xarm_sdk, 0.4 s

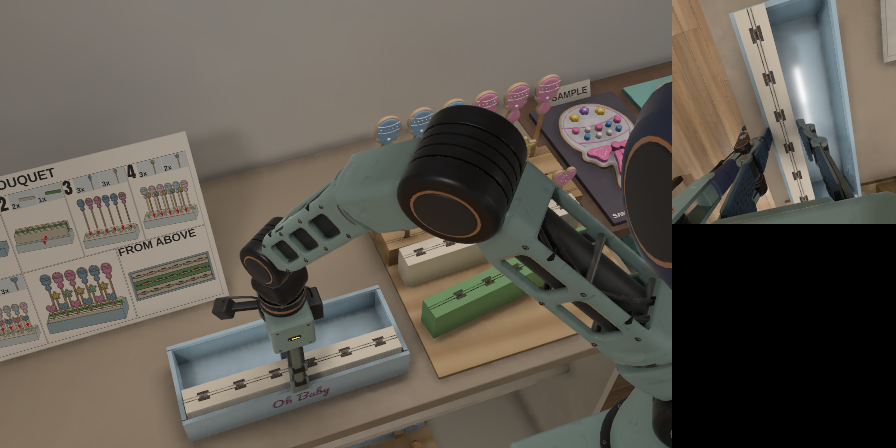R 378 361 82, 1 0 -100, 100 0 1, 45. Base. Camera -210 452 1095, 62 -18 -76, -32 -95 -3
arm.set_servo_cartesian([377.6, 361.0, 82.0, 179.5, 0.3, 90.0])
arm.set_gripper_position(280)
base.move(0.0, 0.0, 0.0)

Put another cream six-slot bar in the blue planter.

arm.set_servo_cartesian([386.1, 335.7, 117.0, 178.7, 0.1, 90.0])
base.move(-0.1, -0.1, 0.0)
